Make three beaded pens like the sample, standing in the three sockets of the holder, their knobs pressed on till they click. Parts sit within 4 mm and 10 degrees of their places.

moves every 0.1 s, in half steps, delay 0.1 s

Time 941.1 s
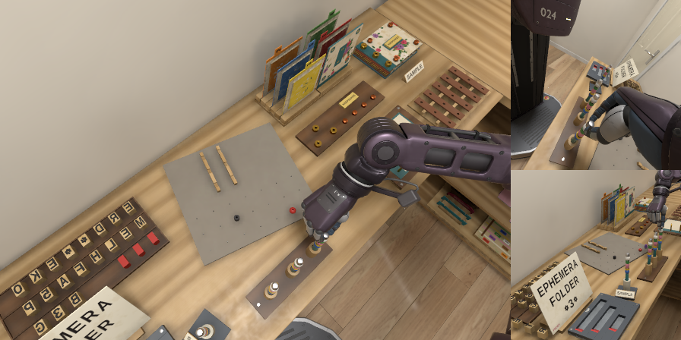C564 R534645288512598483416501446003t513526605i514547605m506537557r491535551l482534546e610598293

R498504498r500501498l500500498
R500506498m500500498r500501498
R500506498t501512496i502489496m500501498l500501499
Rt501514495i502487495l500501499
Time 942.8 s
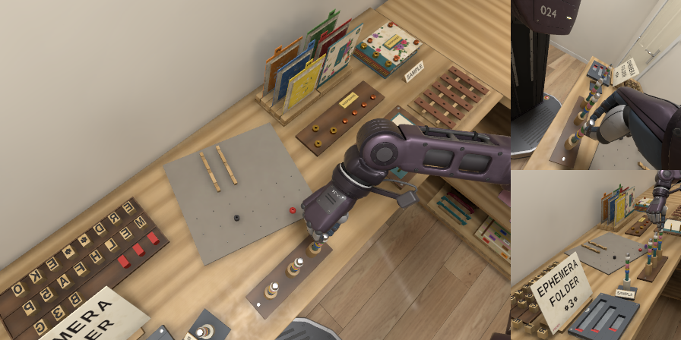C564 R534646288512598483416501446006t513525605i513549606m506538553r492536547l482535543e610599293

Rt499485499r500498505l500498504
Rt500490500i500512500m500499506r500499504l500499503
Rt500497500i500504500m499500505r500500503
Rm499500505r500500502l501499502
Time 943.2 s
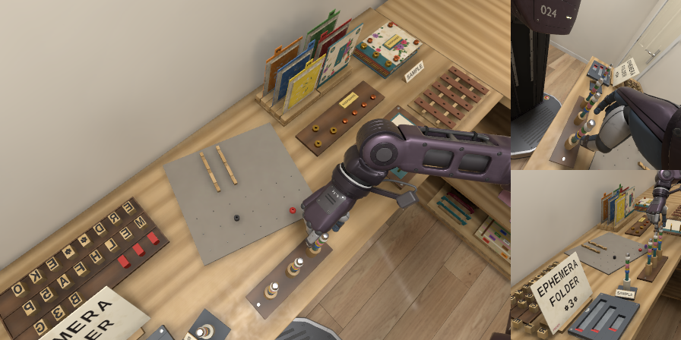C564 R534646288512598483416501446030t513510604i513568605m506536558r492534551l481533546e610599293

Rl501499503
Rr500500502
Rr500500502
R498498498l500500501
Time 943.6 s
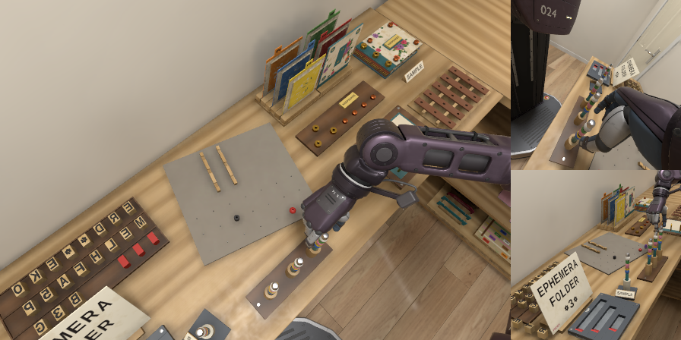C564 R534646288512598483416501446030t513510604i513568605m505536562r492534554l482532549e610599293

R496494501r500500502l500500501
R490484512
R482472524
R473452540
R465436549e457470518
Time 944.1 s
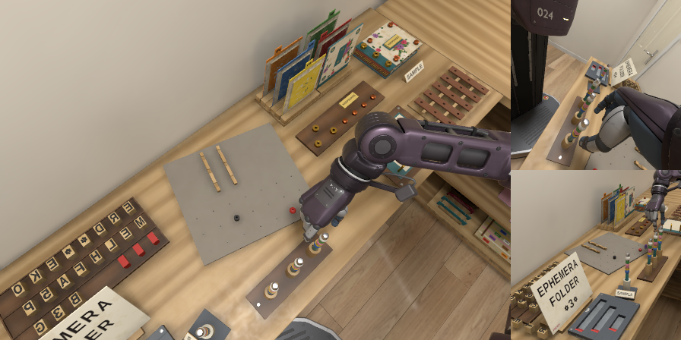C564 R532642292512598483416500446030t513510604i513568605m505536562r492534556l482532550e607597295

R461424554e452450515
R465426549e453446511
R473438540e460450506
R481458526e472460501
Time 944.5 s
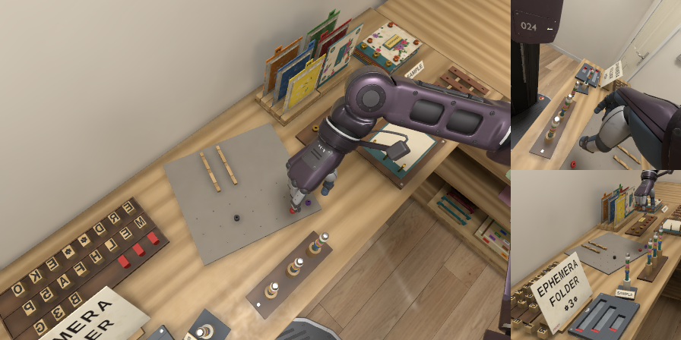C564 R525627302512598483416500446030t513510604i513568605m505536562r492534556l482532550e597587297

R490478512e484480501
Re494496501
hold
hold
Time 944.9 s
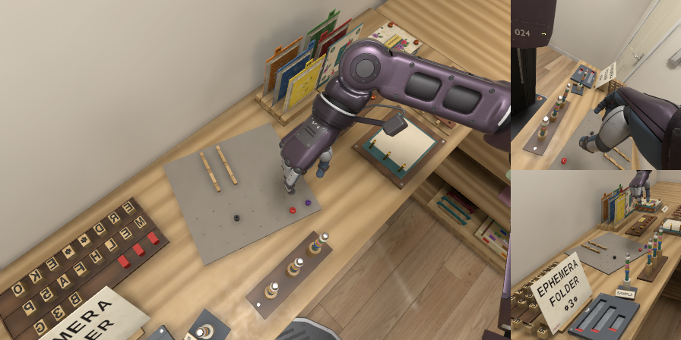C564 R523623305512598483416500446030t513510604i513568605m505536562r492534556l482532550e595584297

hold
hold
hold
hold
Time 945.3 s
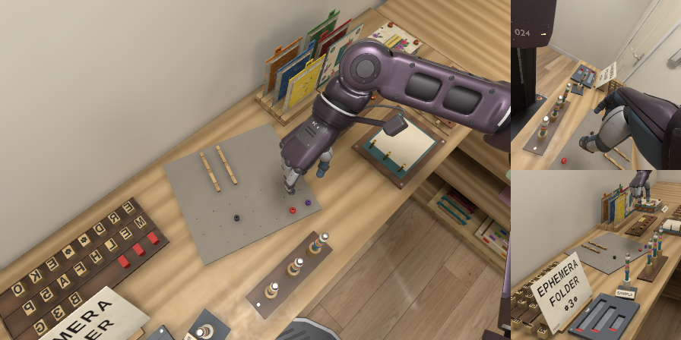C564 R523623305512598483416501446030t513510604i513568605m505536562r492534556l482532550e595584297

hold
hold
hold
hold
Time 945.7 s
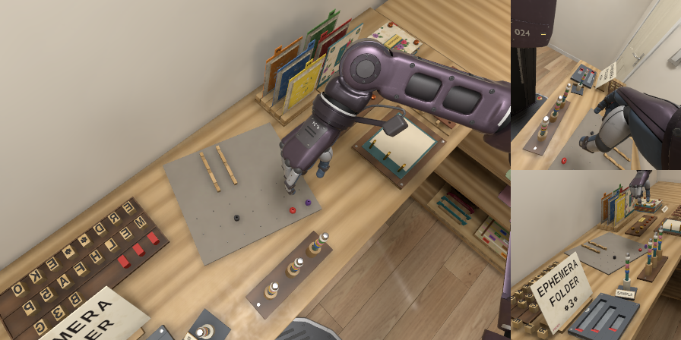C564 R523623305512598483416501446030t513510604i513568605m505536562r492534556l482532550e595584297

done
